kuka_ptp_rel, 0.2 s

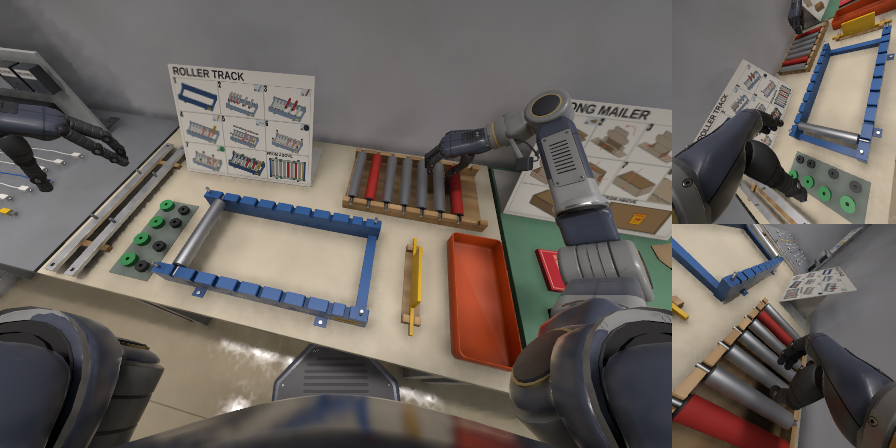R joints 49 67 -55 61 92 -87 -77, 582 -284 107, 19 7 -98, 20 97 11, 33, tips 15 23 124, 23 71 125, 6 71 125, -10 40 66, -21 39 60. L joints 80 86 -52 72 108 -106 -53, 414 449 264, 0 0 -100, -58 82 0, 96, tips 15 12 123, 21 -106 124, 4 -106 125, -13 -107 122, -28 -104 102. Torso joints 510. Base. Head 0 56. Camera 104 1 559, 56 0 -83, 0 -100 0

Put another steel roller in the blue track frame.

R: PTP_REL {A1 -0.57, A2 -0.20, A3 0.56, A4 -6.58, A5 -0.27, A6 -0.47, A7 -6.05}
R: GRIP(33.0)
